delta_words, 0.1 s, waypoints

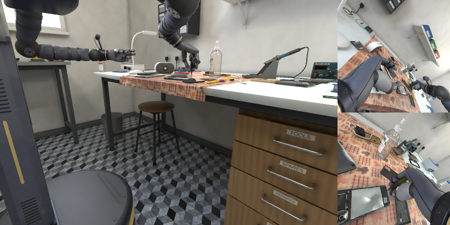R 113 39 887, 14 99 6, 96 -15 23, 3, tips 15 38 124, 25 57 126, 6 55 124, -10 43 56, -22 42 51. L -229 -48 1072, 85 0 -53, -53 0 -85, 35, tips 15 -22 124, 24 -72 125, 6 -72 125, -10 -40 66, -22 -39 59. Base. Camera 856, 0 29 96, 100 0 0

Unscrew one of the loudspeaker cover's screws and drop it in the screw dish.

R down 1 tipaway 0 close 3t503509497i497491497m500499500r500500501l500500500 L right 1 tipaway 0 close 1t500499500i500500500m500500500r500500500l500500499 B499500500
